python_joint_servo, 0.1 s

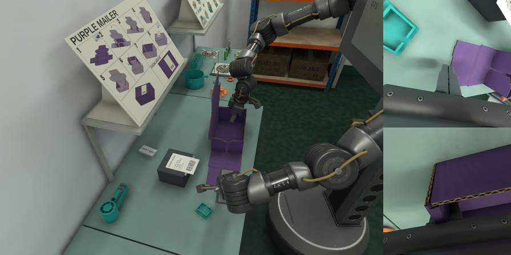R joints 60 22 -91 83 -67 -38 156, 527 -172 20, 23 -4 -97, 20 98 0, 9. L joints 51 20 -32 31 -75 -19 66, 611 235 31, 7 -52 -85, -17 -85 50, 0. Torso joints 859. Base. Camera 670 771 841, 5 -73 -68, -100 -2 -5
right.servo_j([1.052, 0.392, -1.589, 1.457, -1.172, -0.666, 2.718])
right.gripper.move(0.009)
left.servo_j([0.884, 0.351, -0.565, 0.545, -1.301, -0.331, 1.159])
left.gripper.move(0.000)
torso.move(0.859)
base.move(0.000, 0.000, 0.000)

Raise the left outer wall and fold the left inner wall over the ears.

right.servo_j([1.038, 0.396, -1.603, 1.454, -1.131, -0.695, 2.698])
right.gripper.move(0.008)
left.servo_j([0.892, 0.346, -0.571, 0.526, -1.298, -0.328, 1.149])
left.gripper.move(0.005)
